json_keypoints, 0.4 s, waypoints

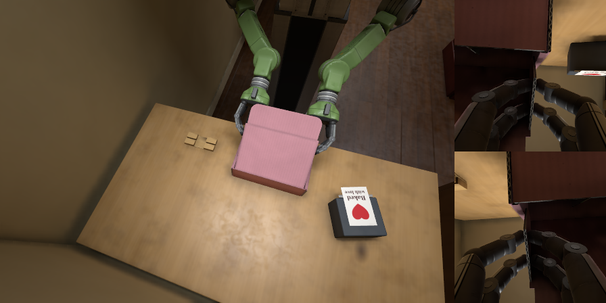R 456 -104 925, 93 -2 -37, 4 100 4, 0, tips 18 -11 145, 18 3 145, -18 6 146, -18 -8 146. L 459 117 925, 93 0 -36, -1 100 -3, 0, tips 18 11 145, 18 -4 144, -18 -6 146, -18 8 147. Base. Camera 821 -9 1561, -39 -19 -90, -31 95 -6
{"right": {"points": [344.7, -101.5, 969.0, 456.0, -114.2, 924.8, 456.8, -94.2, 925.5], "thumb": [18.2, -11.4, 145.2], "index": [18.4, 3.1, 144.7], "middle": [-18.4, 6.1, 145.7], "ring": [-18.4, -8.1, 146.5]}, "left": {"points": [347.1, 116.5, 969.0, 458.7, 126.8, 925.1, 459.0, 106.8, 925.7], "thumb": [18.5, 10.9, 145.0], "index": [18.4, -3.8, 144.3], "middle": [-18.4, -6.4, 146.1], "ring": [-18.4, 7.7, 146.7]}, "base": [0.0, 0.0, 0.000]}

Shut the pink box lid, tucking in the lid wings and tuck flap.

{"right": {"points": [339.2, -104.5, 953.3, 453.2, -115.3, 915.9, 453.3, -94.9, 916.0], "thumb": [18.2, -8.1, 144.1], "index": [18.4, -8.2, 139.6], "middle": [-18.4, -5.5, 139.9], "ring": [-18.4, 5.8, 140.1]}, "left": {"points": [341.7, 118.8, 953.2, 455.9, 127.9, 916.2, 455.8, 107.9, 916.2], "thumb": [18.5, 6.9, 144.0], "index": [18.4, 6.1, 140.3], "middle": [-18.4, 5.7, 140.3], "ring": [-18.4, -6.2, 140.2]}, "base": [-0.1, 0.0, 0.000]}
